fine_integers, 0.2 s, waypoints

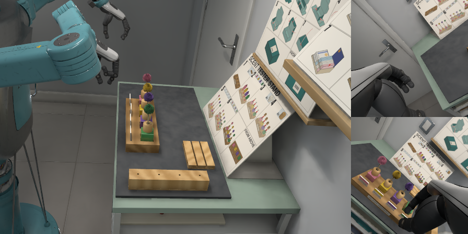R 403 -45 211, 0 0 -100, 100 0 0, 4, tips 15 33 125, 16 61 126, 6 43 74. L 423 372 213, -1 0 -100, -99 -17 1, 50, tips 15 -14 124, 24 -79 125, 6 -79 125. Base. Camera 438 -1062 715, 17 84 -52, 98 -12 13
40294,-4478,21146,22195,22205,-38,429,1470,3283,12475,1562,6085,12553,644,4339,7431,42338,37175,21257,24021,-20196,-91,4996,1548,-1427,12435,2384,-7944,12534,586,-7902,12546,0,0,0

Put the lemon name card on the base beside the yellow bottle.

done
